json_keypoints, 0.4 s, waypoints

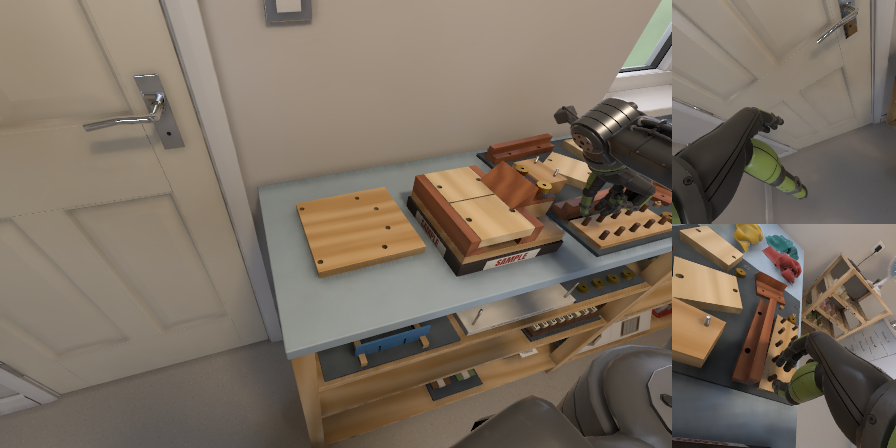R 278 -718 62, -2 -5 -100, -35 -94 6, 19, tips 15 30 124, 23 64 125, 6 64 125, -10 40 66, -22 39 59. L 479 326 269, 0 0 -100, -100 0 0, 96, tips 15 12 123, 21 -106 124, 4 -106 125, -13 -107 122, -28 -104 102. Base. Camera 94 -38 463, 65 -33 -69, -45 -89 0
{"right": {"points": [280.5, -711.4, 181.7, 284.8, -699.6, 60.8, 271.2, -736.1, 63.0], "thumb": [14.8, 29.8, 124.2], "index": [23.4, 63.9, 124.8], "middle": [6.0, 63.7, 125.0], "ring": [-9.9, 40.0, 66.2], "little": [-21.6, 39.0, 59.4]}, "left": {"points": [478.9, 326.2, 388.6, 420.9, 326.4, 268.6, 536.9, 326.5, 268.6], "thumb": [15.1, 12.0, 123.1], "index": [21.1, -105.7, 124.2], "middle": [4.0, -106.2, 125.3], "ring": [-12.5, -106.9, 121.5], "little": [-28.1, -104.4, 102.2]}, "base": [0.0, 0.0, 0.000]}

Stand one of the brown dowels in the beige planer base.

{"right": {"points": [280.0, -707.7, 160.5, 283.7, -696.7, 39.5, 270.1, -733.2, 42.0], "index": [23.4, 64.1, 124.8], "middle": [6.0, 63.7, 124.8], "ring": [-9.9, 40.1, 66.5], "little": [-21.3, 39.1, 59.7]}, "left": {"points": [478.9, 326.4, 388.6, 420.9, 326.5, 268.5, 536.9, 326.6, 268.6]}, "base": [-0.1, -0.1, 0.000]}
